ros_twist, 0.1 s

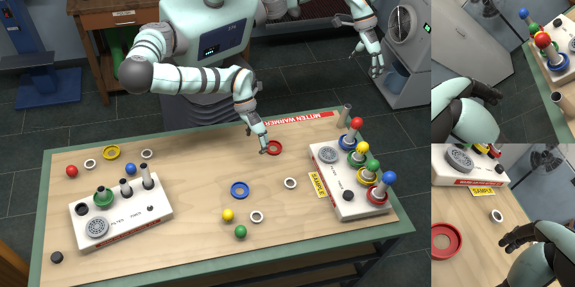R 500 -115 940, 0 -1 -100, 100 -3 0, 65, tips 13 1 105, 20 78 106, 6 78 105. L 514 271 1073, 0 0 -100, -100 0 0, 81, tips 13 10 103, 18 -89 104, 3 -90 105. Base. Camera 1020 -585 1806, -52 33 -79, 53 85 0

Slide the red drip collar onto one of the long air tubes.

right_twist: {linear: {x: 0.030, y: 0.183, z: -0.080}, angular: {x: -0.03, y: -0.04, z: 0.29}}
right_gripper: {position: 0.065}
right_thumb: {thumb_x: 0.000, thumb_y: 0.000, thumb_z: 0.000}
right_index: {index_x: 0.000, index_y: 0.000, index_z: 0.000}
right_middle: {middle_x: 0.000, middle_y: 0.000, middle_z: 0.000}
left_twist: {linear: {x: -0.001, y: 0.004, z: -0.001}, angular: {x: 0.00, y: 0.00, z: 0.00}}
left_gripper: {position: 0.081}
left_thumb: {thumb_x: 0.000, thumb_y: 0.000, thumb_z: 0.000}
left_index: {index_x: 0.000, index_y: 0.000, index_z: 0.000}
left_middle: {middle_x: 0.000, middle_y: 0.000, middle_z: 0.000}
cmd_vel: {linear: {x: 0.000, y: 0.000}, angular: {z: 0.00}}
